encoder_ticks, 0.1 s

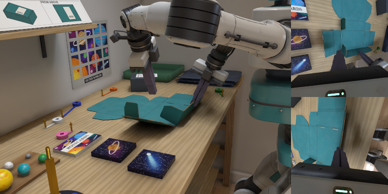R joints 88 17 -96 132 -118 97 26, 349 -37 850, 41 -1 -91, -91 3 -41, 2. L joints 117 60 -110 108 -59 73 -132, 429 193 960, 0 -41 -91, 9 -91 40, 0. Torso joints 297. Base. Camera 65 983 1216, 42 -85 -31, -90 -43 -4
3050,2243,952,3547,709,3150,2343,2,3378,2729,800,3278,1376,2874,551,0,297,0,0,2048

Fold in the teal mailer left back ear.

3050,2244,952,3547,709,3150,2343,16,3378,2729,800,3278,1376,2874,551,0,297,0,0,2048
